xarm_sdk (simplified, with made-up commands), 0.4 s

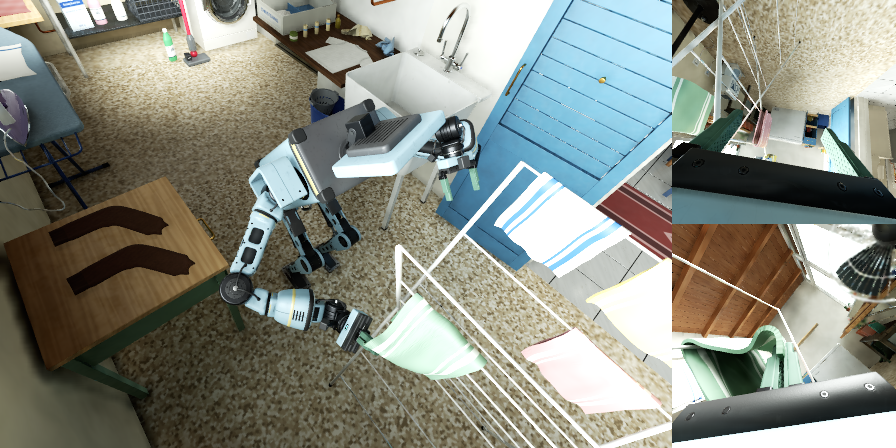R 665 -327 918, 82 -6 57, 32 -79 -53, 3. L 488 212 1032, 75 -16 -64, 20 98 -1, 110. Base. Camera 729 -631 1806, -40 43 -81, 63 77 10
right.set_servo_cartesian([664.6, -326.8, 918.3, -42.7, -38.6, -128.2])
right.set_gripper_position(23)
left.set_servo_cartesian([488.4, 212.4, 1031.6, -179.1, 49.9, 169.2])
left.set_gripper_position(850)
base.move(0.0, 0.0, 0.0)

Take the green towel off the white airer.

right.set_servo_cartesian([664.7, -353.1, 938.0, -60.2, -29.6, -114.3])
right.set_gripper_position(1)
left.set_servo_cartesian([488.3, 212.3, 1031.7, -179.2, 49.9, 169.2])
base.move(-0.1, 0.0, 0.0)
